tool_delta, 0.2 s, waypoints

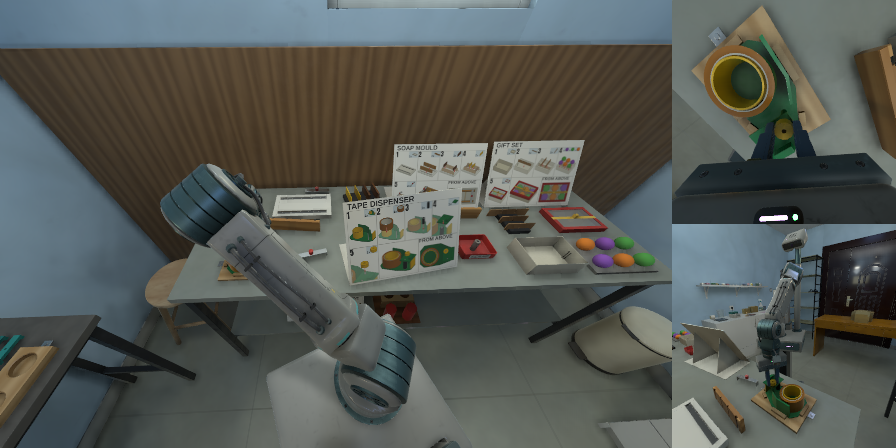R -274 643 517, -1 100 0, 46 0 89, 25. Base. Head -25 46. Camera 732, 0 72 70, 100 0 0

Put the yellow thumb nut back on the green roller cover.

R499498502501500501475 B500500500 E499500
